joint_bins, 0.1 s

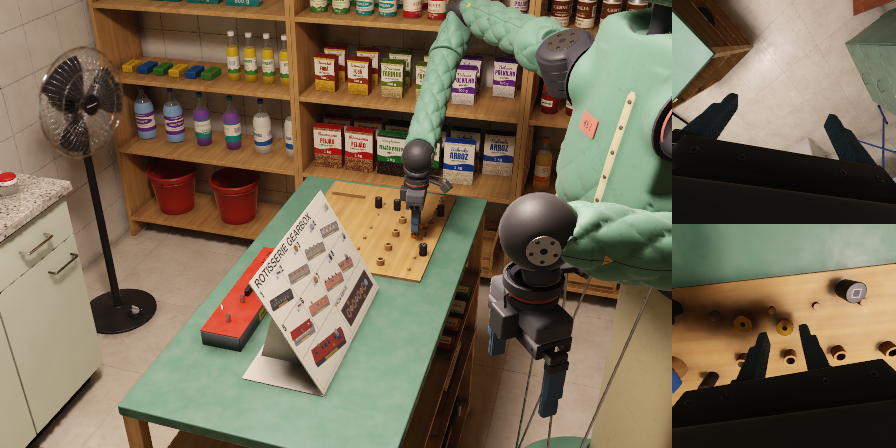R joints 65 95 -111 136 -126 57 -98, 341 -485 55, 0 0 -100, 52 86 0, 38. L joints 116 76 -105 102 98 -98 25, 693 580 487, 0 0 -100, 0 100 0, 110. Torso joints 887. Base. Camera 1138 1199 1135, -27 -82 -50, -94 33 -3

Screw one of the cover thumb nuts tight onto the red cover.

126 125 127 125 125 125 130 87 128 128 128 128 128 128 128 255 128 128 128 128
